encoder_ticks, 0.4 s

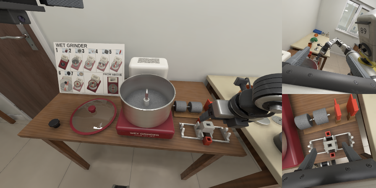R joints 86 73 -89 138 -111 81 69, 368 -253 114, 34 -1 -94, -4 -100 0, 75. L joints 54 47 -3 110 -45 78 -18, 344 163 451, -4 -100 -7, -99 3 12, 110. Torso joints 307. Base. Head 4 42. Camera 123 6 447, 74 5 -67, 7 -100 0
3032,2881,1037,3614,788,2975,2828,75,2660,2582,2016,3303,1539,2936,1848,110,307,0,0,2048,2094,2526

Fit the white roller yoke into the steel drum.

3036,2872,1001,3611,759,2962,2845,75,2660,2582,2016,3303,1540,2937,1848,110,307,0,0,2048,2094,2526
